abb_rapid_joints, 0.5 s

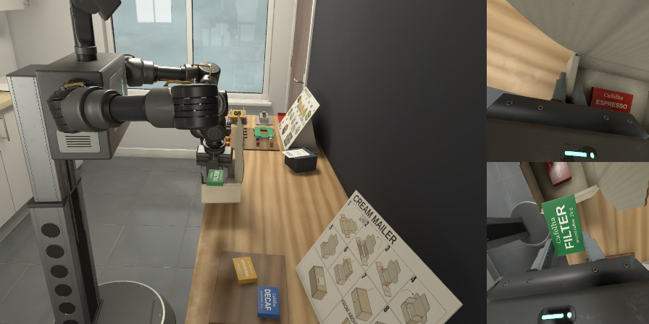R joints 103 35 -108 123 -60 2 -84, 450 -152 193, 3 27 -96, 99 -14 0, 54. L joints 87 18 -111 118 -77 -42 11, 508 143 93, 50 0 -87, 0 -100 0, 9. Torso joints 792. Base. Camera 397 -1235 746, 12 90 -41, 99 -11 4
T_ROB_R: MoveAbsJ [103.3,34.7,-107.5,123.3,-60.2,2.3,-83.6], vmax, fine, tool0;
T_ROB_R: g_MoveTo 53.8;
T_ROB_L: MoveAbsJ [87.1,18.3,-111.4,118.3,-77.3,-42.4,11.2], vmax, fine, tool0;
T_ROB_L: g_MoveTo 9.1;
Set_torso [791.9];
Set_base [0.0,0.0,0.0];

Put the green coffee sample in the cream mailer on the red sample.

T_ROB_R: MoveAbsJ [100.1,16.8,-105.6,110.8,-58.7,3.5,-85.0], vmax, fine, tool0;
T_ROB_R: g_MoveTo 50.0;
T_ROB_L: MoveAbsJ [87.1,18.5,-111.3,118.4,-77.1,-42.5,11.0], vmax, fine, tool0;
T_ROB_L: g_MoveTo 0.3;
Set_base [0.2,0.0,0.0];
